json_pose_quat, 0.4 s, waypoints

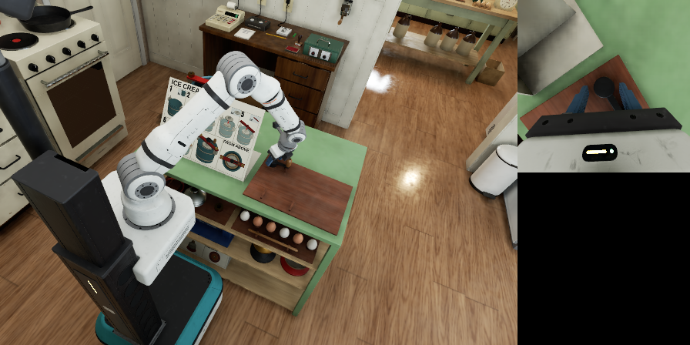R 536 -261 840, 15 29 -95, 89 -46 0, 57. Base. Camera -371 -485 1751, 65 20 -73, 41 -91 11
{"arm": {"position": [0.536, -0.261, 0.840], "rotation": [0.086, -0.844, -0.510, -0.140], "gripper": 0.057}, "base": [0.000, 0.000, 0.000]}

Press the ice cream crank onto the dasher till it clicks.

{"arm": {"position": [0.538, -0.258, 0.827], "rotation": [0.085, -0.844, -0.510, -0.140], "gripper": 0.056}}
